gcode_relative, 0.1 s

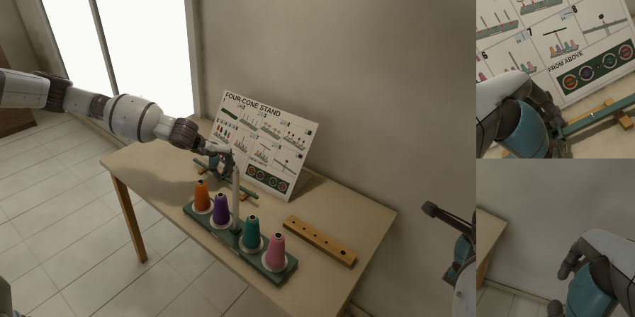R 777 -497 242, -1 -1 -100, 100 0 -1, 20, tips 24 30 133, 25 87 135, 9 54 93. L 686 217 45, 3 -16 -99, -98 -18 0, 17, tips 21 -40 153, 33 -77 154, 9 -76 155. Base. Camera 204 -492 789, 49 62 -61, 79 -61 1

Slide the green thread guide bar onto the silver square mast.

T1 G91 G1 X0.0 Y0.0 Z0.0 A0.0 B0.0 C0.0 S20.7
T2 G91 G1 X-1.3 Y-2.0 Z21.9 A0.0 B0.0 C0.0 S1.6
